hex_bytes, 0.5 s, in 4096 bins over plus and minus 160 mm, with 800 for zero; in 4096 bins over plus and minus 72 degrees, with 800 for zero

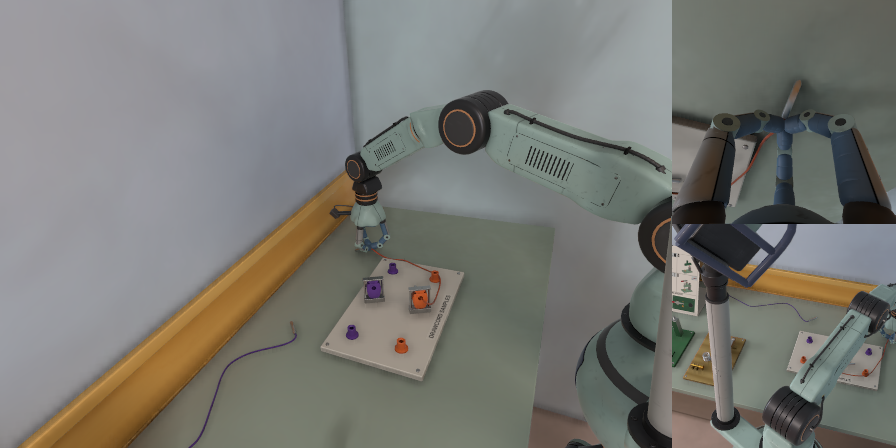R 32 640 1037, 0 100 1, 60 -1 80, 0, tips 0 -7 133, 6 5 133, -6 4 133. Base. Camera 1460, -5 47 88, 100 10 0

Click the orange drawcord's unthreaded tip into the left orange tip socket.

4B58A25317988B7636FF78007DE82082B8148397D681183B800800800
